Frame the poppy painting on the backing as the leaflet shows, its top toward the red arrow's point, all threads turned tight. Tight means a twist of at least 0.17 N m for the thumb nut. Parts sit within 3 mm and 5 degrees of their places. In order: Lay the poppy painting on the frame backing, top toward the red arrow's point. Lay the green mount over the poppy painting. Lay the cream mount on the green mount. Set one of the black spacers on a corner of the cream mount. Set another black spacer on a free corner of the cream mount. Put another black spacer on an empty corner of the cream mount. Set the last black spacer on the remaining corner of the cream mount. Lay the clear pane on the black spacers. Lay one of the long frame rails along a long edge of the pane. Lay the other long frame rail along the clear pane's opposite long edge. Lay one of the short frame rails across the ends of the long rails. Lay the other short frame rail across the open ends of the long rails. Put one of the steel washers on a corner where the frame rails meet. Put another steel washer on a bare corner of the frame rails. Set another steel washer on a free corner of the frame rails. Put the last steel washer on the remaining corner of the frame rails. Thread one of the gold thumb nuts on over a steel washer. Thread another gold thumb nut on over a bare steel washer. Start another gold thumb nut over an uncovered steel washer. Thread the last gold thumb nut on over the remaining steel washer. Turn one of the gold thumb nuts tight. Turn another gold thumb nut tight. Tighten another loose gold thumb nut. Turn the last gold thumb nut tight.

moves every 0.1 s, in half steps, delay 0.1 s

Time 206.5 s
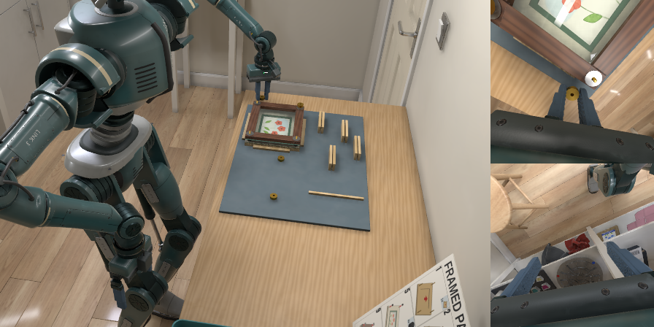C538 R438749446500600500534500594110e389647414 L518738651500600500404500473020e461641673

L497474492500432502500e488500502
L497478488500416500500e486500504
L495480489500408500500e488502502
L495484491500406502500e490502499
L495486491500404502500e492504501
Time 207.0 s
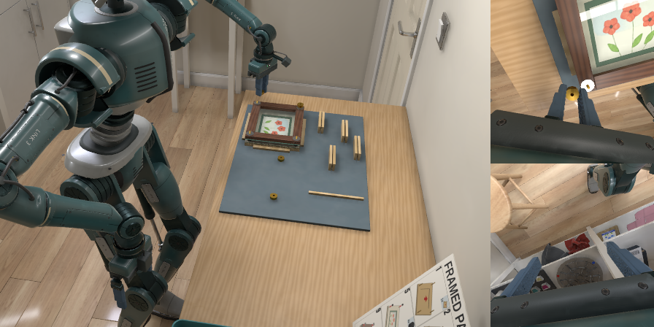C538 R438749446500600500534500594110e390646413 L517731648500600501446500416020e456641673

L495486489500404500500e492502499
L497486488500404500500e492502501
L495486489500404502500e490502501
L495486489500404502500e492504501
L497488490500404500500e490502501
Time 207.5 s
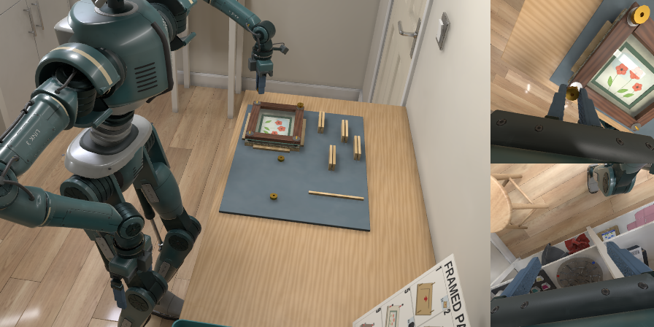C538 R438749446500600500534500594110e389646413 L516727645499600500534501406020e454642674

L497488488500404500500e492502501
L495486489500404502500e494502501
L495486489500406502500e494502501
L497488488500408500500e494502501
L497498490500416500500e498502500
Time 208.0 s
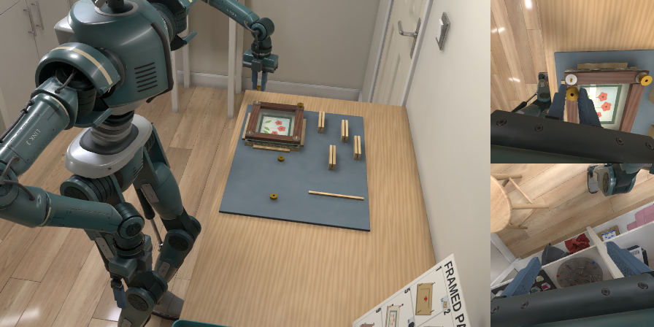C538 R438749446500600500534500594110e390646413 L514723642500600500595500470020e452642674

L497510492500430502500e502506500
L498520496500458502500e510506499
L500526500500486500500
L500522500
L500514500
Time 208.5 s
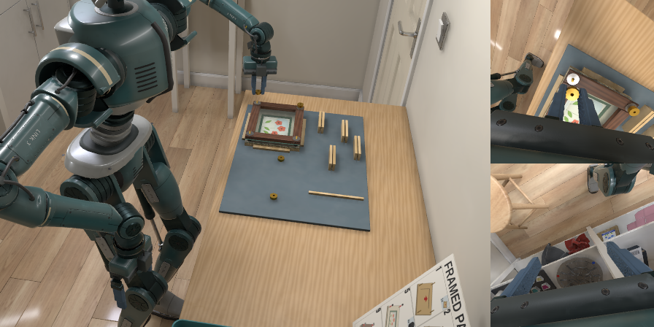C538 R438749446500600500534500594110e390646413 L514728641500600500599500512020e453643674

hold
L500502500
hold
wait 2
L500504502
L499508504
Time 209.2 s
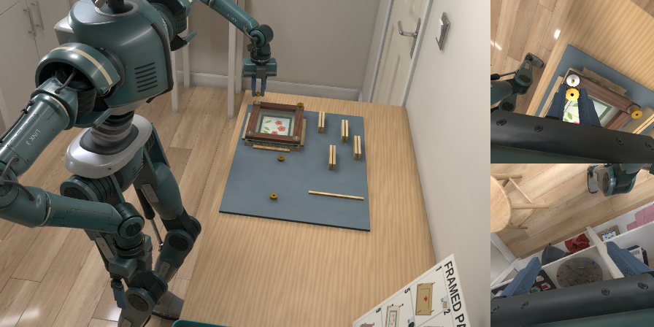C538 R438749446500600500534500594110e389646413 L514729641500600500599500511020e454643674

L499508504502498500500
L501508504
L500510502
L498510502
L500510502
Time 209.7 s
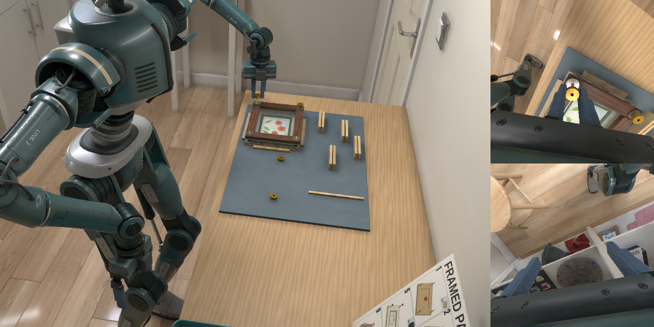C538 R438749446500600500534500594110e389646413 L514732642500600501599500512020e455643674

L500510500
L500510500
L500510500
L500510500
L500508500
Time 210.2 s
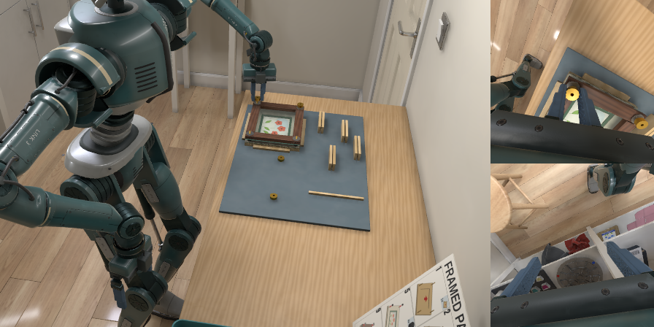C538 R438749446500600500534500594110e389646413 L514734642500600501599500512020e457643673

L500508500
L500510500
L500508500
L500506500
hold
L500500500
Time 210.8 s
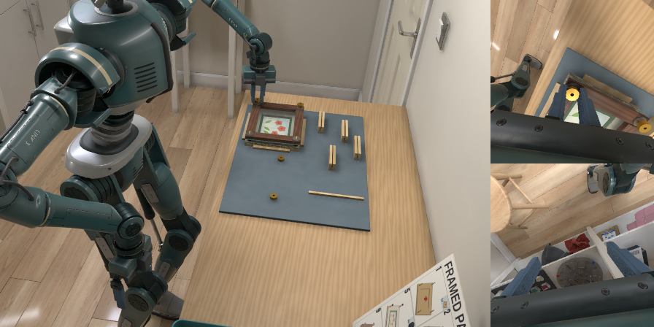C538 R438749446500600500534500594110e390646413 L514736642500600501599500512020e458643673

hold
hold
hold
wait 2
L500502500500544500500
L500504500500590498500
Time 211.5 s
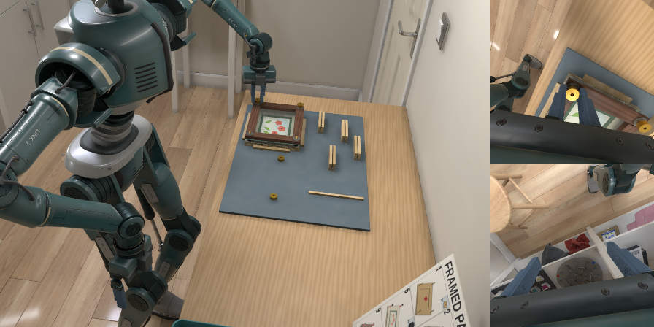C538 R438749446500600500534500594110e389646413 L514736642500600501600500508020e458643673

L500504500500604500500
L500504500500604500500e500500498
L500504500500606500500
L500504500500606500500
L500502500500604500500
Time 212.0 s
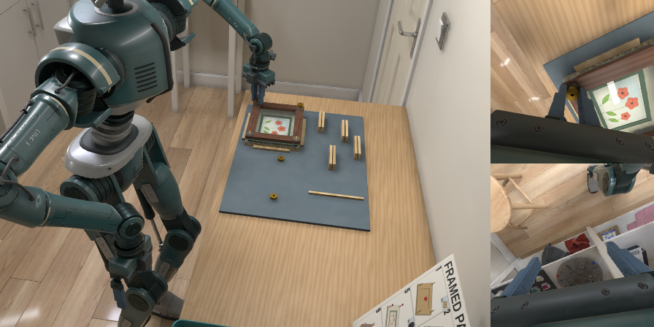C538 R438749446500600500534500594110e390646413 L514736642500600501562501421020e459642673

L500502500500604500500
L500502500500606500500e500498502
L500502500500604500500
L500502500500606500500
L500502500500606500500
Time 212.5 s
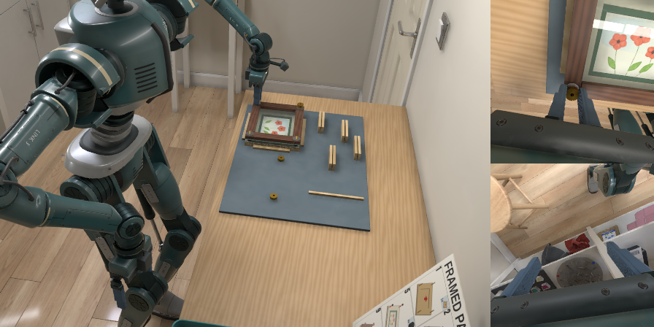C538 R438749446500600500534500594110e389647414 L514736642500600501468501405020e460640673

L500502502500606500500e500502502
L500502502500604500500
L500502502500604500500
L500502502500604500500
L500502502500604498500
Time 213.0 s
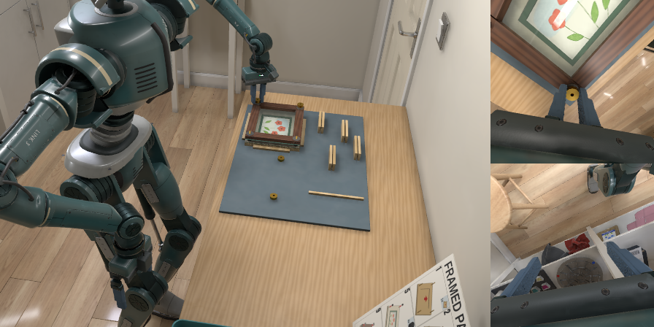C538 R438749446500600500534500594110e389647414 L514736642500600501403500476020e460640673

L500502502500606498500e498504502
L500502502500604500500
L500502502500604500500
L500502502500606500500
L500502502500604500500
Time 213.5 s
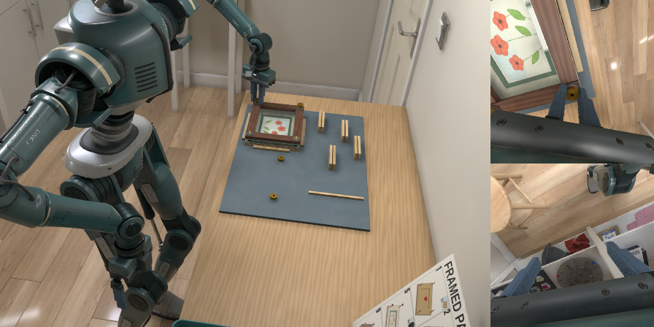C538 R438749446500600500534500594110e390646413 L514736642500600501427499569020e460639673

L500502502500604500500e502500500
L500502502500606500500
L500502502500604498500
L500502500500598498500
L500502500500562500500
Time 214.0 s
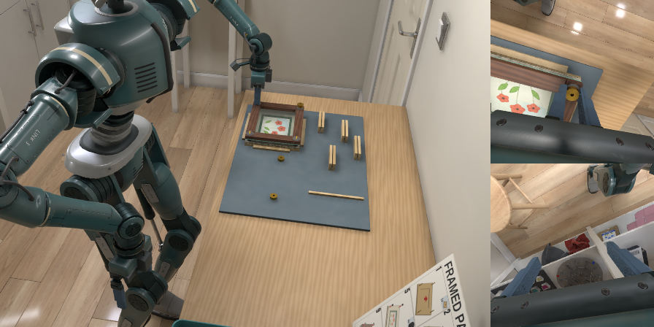C538 R438749446500600500534500594110e389646414 L514736642500600501517499599020e461638673

hold
hold
hold
L500502500500500500510
hold
hold
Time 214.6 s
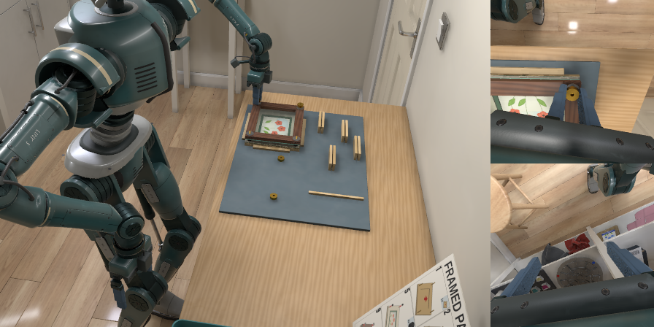C538 R438749446500600500534500594110e389646413 L514736642500600501535499594023e461638673

hold
L502490498500498500500
L501472496500496500500e486504502
L502462486500484500505
L506464469500464500500
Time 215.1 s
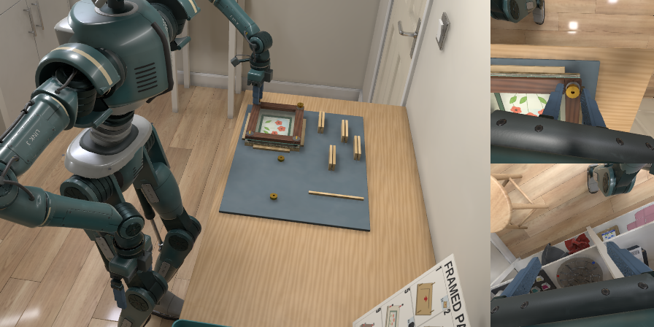C538 R438749446500600500534500594110e389646414 L514734641500600501533499594030e460638673

L514474450500444502500
L520492431500424502500
L522504419500410500500
L521508413500402500500
L521508413500398500500
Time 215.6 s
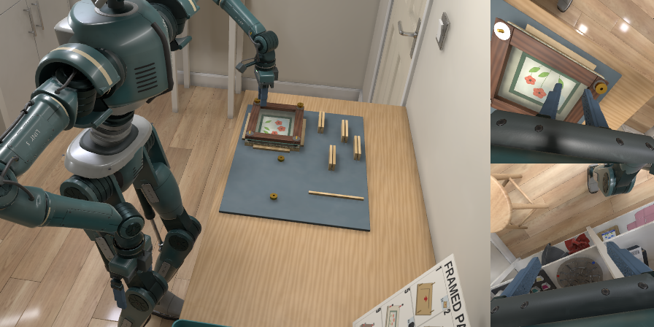C538 R438749446500600500534500594110e389646414 L518729626500600501476499597035e468640671

L523508412500398500500
L523508412500400500500e583518457
L523508410500400500500
L523508412500400500500
L521510415500398500500
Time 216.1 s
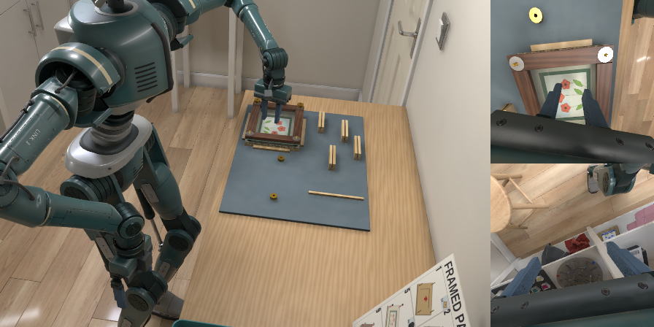C538 R438749446500600500534500594110e390646413 L525731601500600501407500536035e491646661

L521508415500400498500
L523508412500402498500
L520512423500412500500
L516520437500426500500e539520445
L511526460500450500500
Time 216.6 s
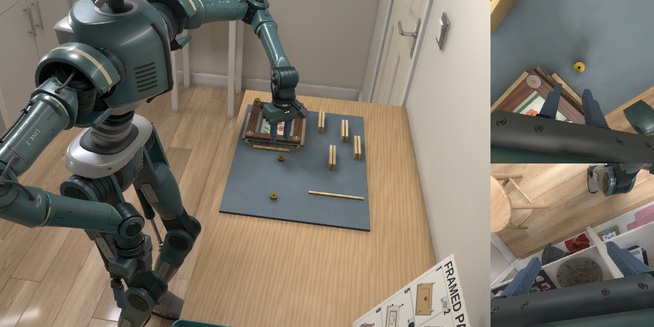C538 R438749446500600500534500594110e390646413 L531734578500600501415500448035e507653644

L506530483500478498500
L499528496
L500520500
L500510502
hold
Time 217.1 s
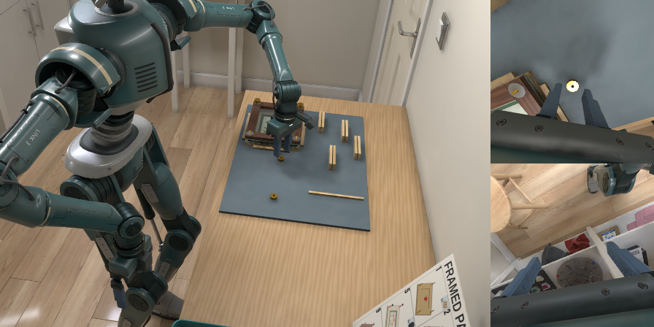C538 R438749446500600500534500594110e389646414 L532741573500600501429501430035e511657638

L500500500
hold
hold
L500512500
L500524498
L500526498
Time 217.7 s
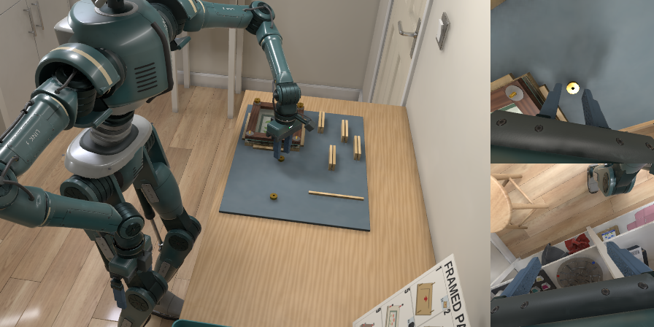C538 R438749446500600500534500594110e389646414 L532743573500600501428501430035e511658637

L500520498498500500500
L500512500
L500508500500500500465
hold
L500502500
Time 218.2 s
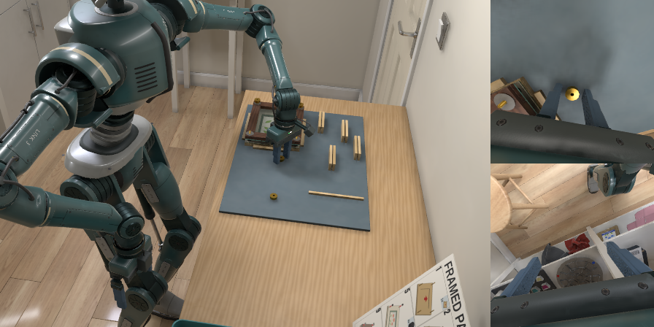C538 R438749446500600500534500594110e389646413 L532747572500600500428500430030e511660636

hold
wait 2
L500498502
L501484504500494500500
L502468504500484500500
L507462509500468500500
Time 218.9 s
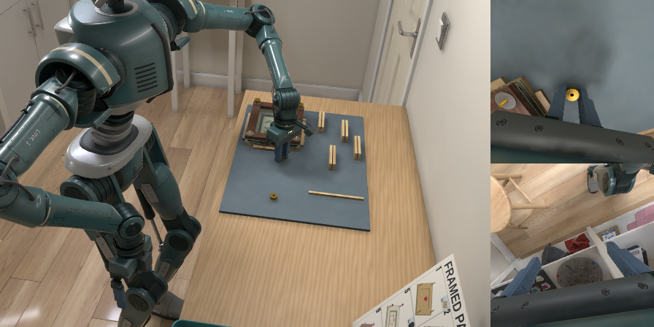C538 R438749446500600500534500594110e389646413 L532746573500600500430501429021e511659637

L512464515500450502500
L519464524500426502500
L522466528500410500500e489482522
L522468529500404500500
L522468529500404500500
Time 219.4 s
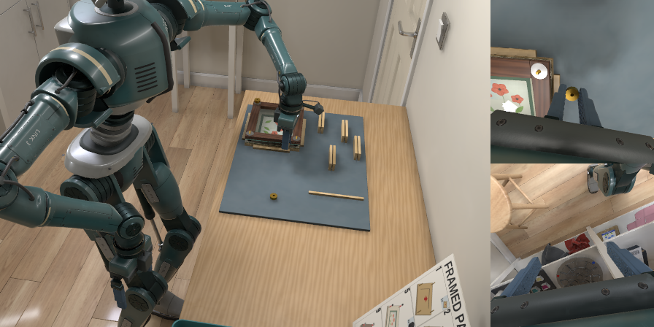C538 R438749446500600500534500594110e390646413 L536736578500600500479500402021e508655642

L524468531502404502500
L524466529502404502500
L522470528500412500500
L517476524500422500500
L510496517500448500500
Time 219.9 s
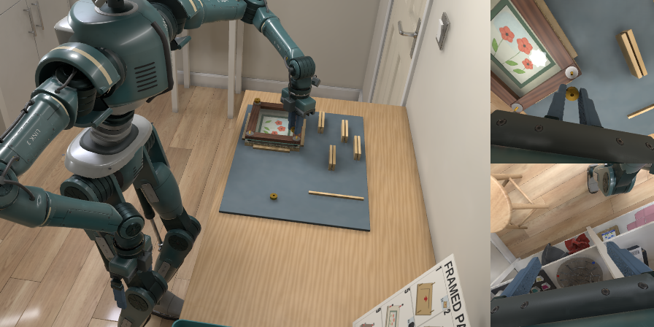C538 R438749446500600500534500594110e390646413 L542727586500600500564500423021e504653647

L507514507500474500500
L502518502
L500514500
hold
L500502500
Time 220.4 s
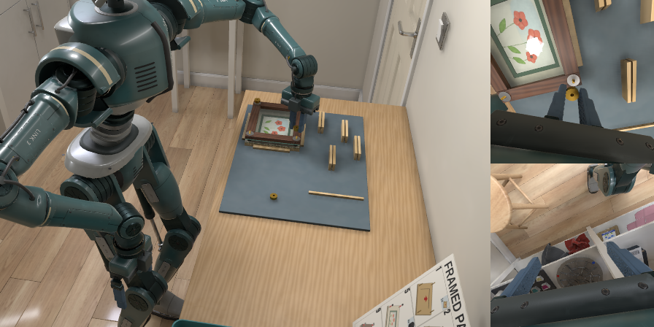C538 R438749446500600500534500594110e390646413 L544729588499600500581500442021e504653648

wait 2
L502502500
L502504502
L502508504
L504508503502498500500
L504508501
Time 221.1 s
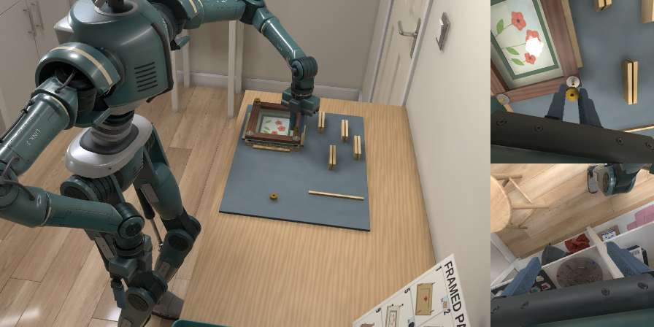C538 R438749446500600500534500594110e390646413 L544730589499600500581500441021e504654648

L502510502500500498500e504496498
L502510502
L500508502
L500508500
L500510500
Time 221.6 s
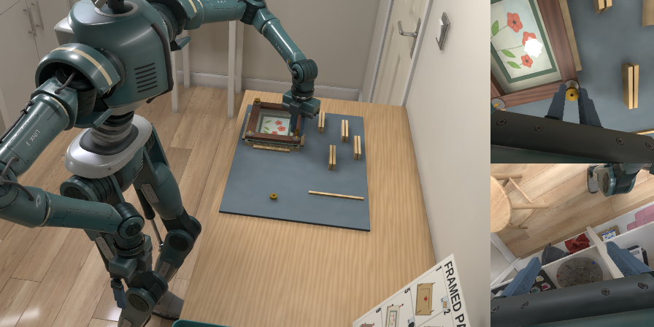C538 R438749446500600500534500594110e389646414 L545733589500600500581500442021e504654647

L500510500
L500510500
L500510500
L500510500
L500508500
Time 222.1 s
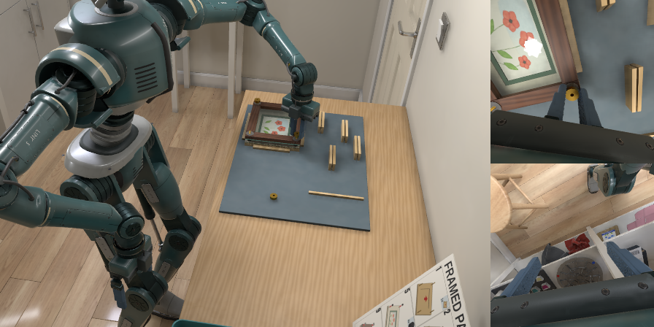C538 R438749446500600500534500594110e389646414 L545735589500600500581500442021e505655647

L500504500
L500504500
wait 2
L500506500500546500500
L500506500500590500500
L500506500500606500500
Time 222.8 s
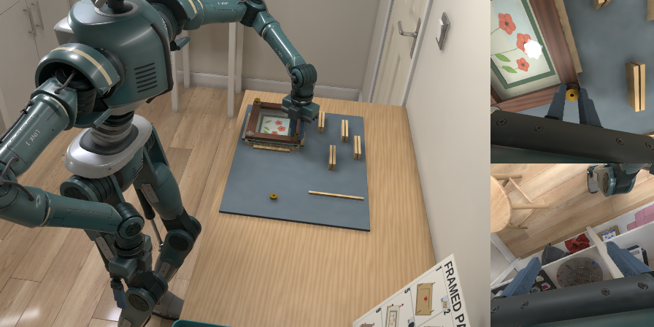C538 R438749446500600500534500594110e389646414 L545736589500600500573500431021e505655646

L500506500500608500500
L500506502500608500500e504492498
L500506502500606500500
L500506502500608500500
L500506502500608500500
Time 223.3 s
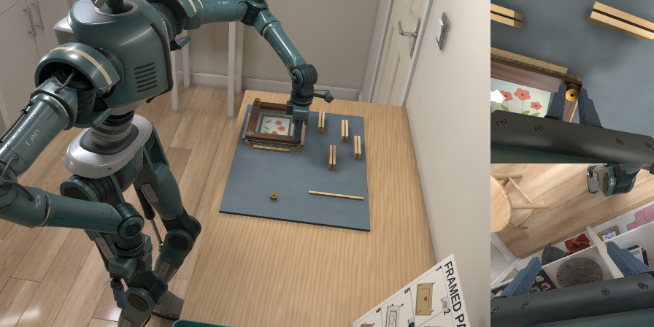C538 R438749446500600500534500594110e390646413 L545736589500600500481500402021e506654646

L501506504500608500500
L501506504500608500500
L501506504500606500500e502492500
L501506504500608500500
L501506506500610500500
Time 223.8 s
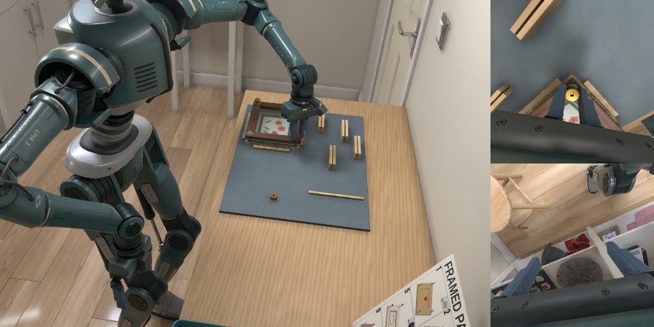C538 R438749446500600500534500594110e390646413 L545736588500600501407500464021e506653645

L503506506500610500500
L503506506500606500500
L503506506500608498500e504490498
L503506506500608498500
L505506505502606500500
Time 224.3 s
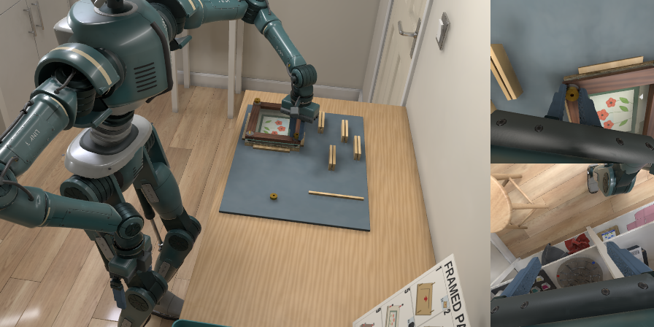C538 R438749446500600500534500594110e390646413 L545736589500600500421500561021e506651645

L504506503502606500500
L504506503500608498500
L502506502500608500500
L502504502500608500500
L502504504500606500500
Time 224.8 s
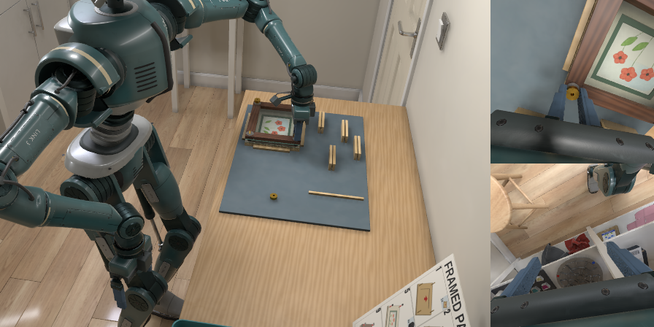C538 R438749446500600500534500594110e390646413 L545736589500600500510500599020e507651645

L502504504500602500500e504492498
L502504504500564498500
L502504504500524498500
hold
L502504504502500500500
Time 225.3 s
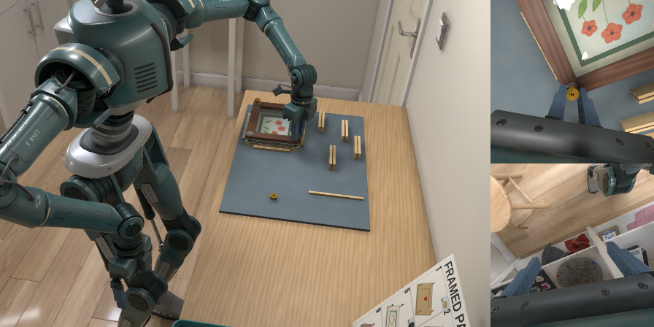C538 R438749446500600500534500594110e389646414 L545736589500600500571500571020e507650645

hold
hold
L500500500500500500500
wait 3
L500500500500500500510
hold
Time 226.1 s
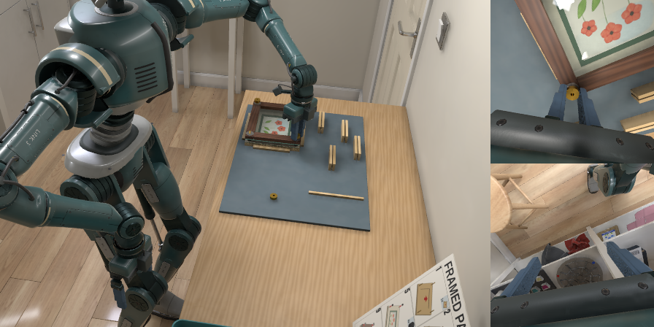C538 R438749446500600500534500594110e389646414 L545736589500600500571500571020e507650645

hold
hold
hold
L500488500500498500500
L499472496500494500505
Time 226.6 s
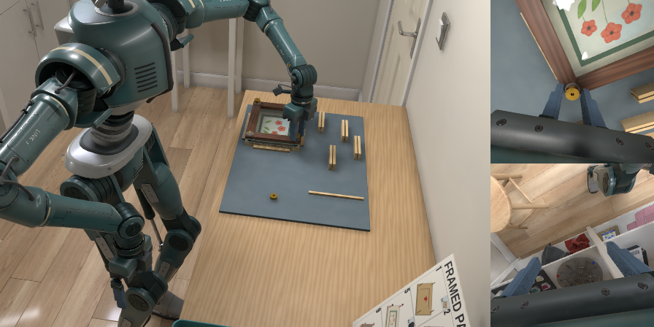C538 R438749446500600500534500594110e389646414 L545736589500600500571500571030e507650645

L490468471502478500500
L480474440502458500500
L472490419500442500500
L468506407500432500500
L465512400500426500500
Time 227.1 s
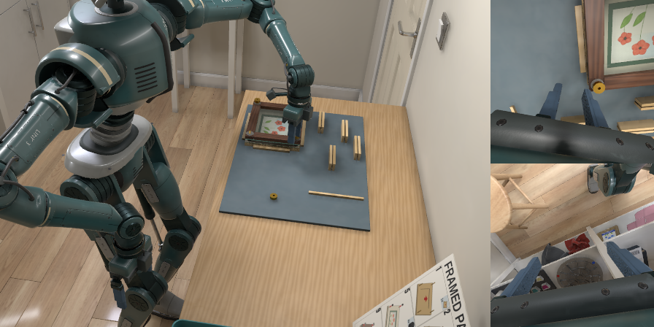C538 R438749446500600500534500594110e389646413 L540731575500600501541499591035e511649640

L465514400500426500500
L465514402500426500500e532520419
L467514399500426500500
L467514399500426498500
L465514402498426498500
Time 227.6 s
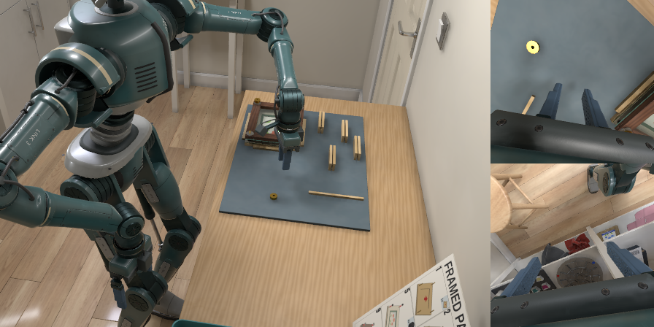C538 R438749446500600500534500594110e390646413 L531734547500600501473499596035e520655619

L469512411498434500500
L475512427500444500500
L484518454500464500500
L493524479498484500500
L499522494
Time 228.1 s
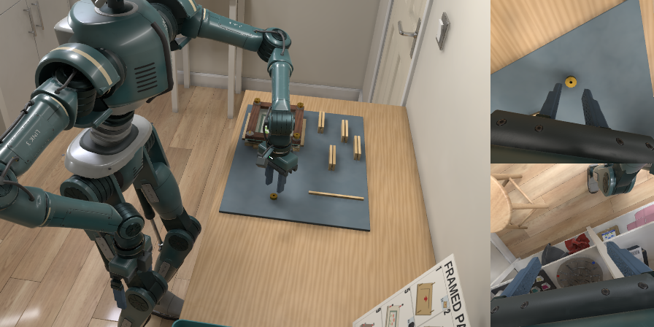C538 R438749446500600500534500594110e390646413 L524739527500600501431499572035e522663599

L500518500
hold
hold
hold
L502512500500498498500
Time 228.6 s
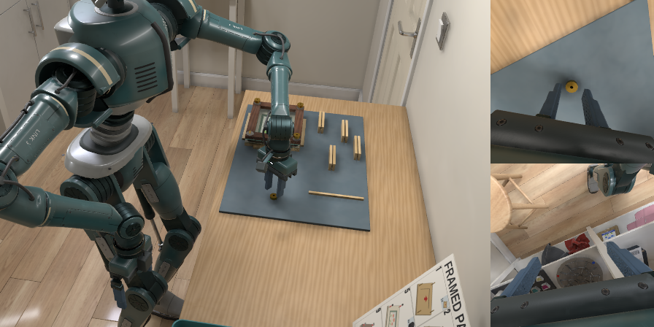C538 R438749446500600500534500594110e390646413 L524742527500600500430500572035e521665598

L502524498
L500524498
L498518498
L500512500
L500508500500500500465
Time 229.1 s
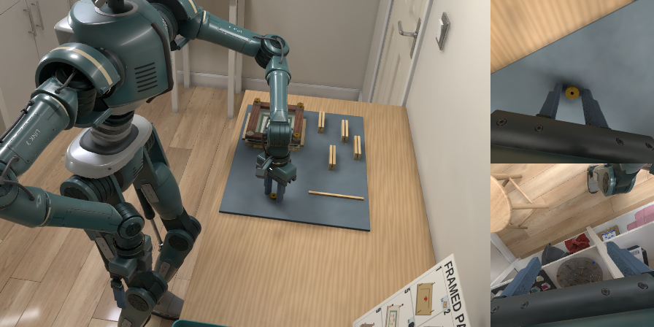C538 R438749446500600500534500594110e390646413 L524747527501600500430500571035e520667597

hold
hold
hold
hold
hold
L500498502500498500500
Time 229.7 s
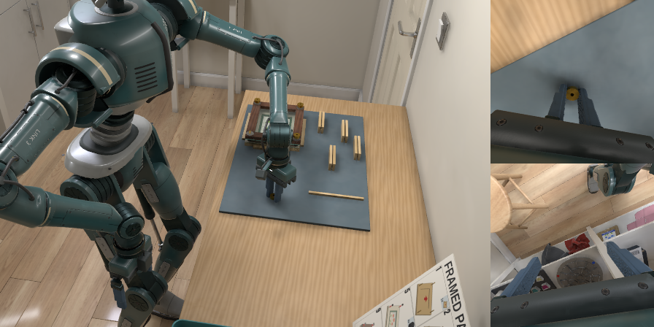C538 R438749446500600500534500594110e389646413 L524748527501600500430500571020e520668597

L499486506500494500500
L498474512500484500500
L494472529500460500500
L488478548500436500500
L483482561500418500500
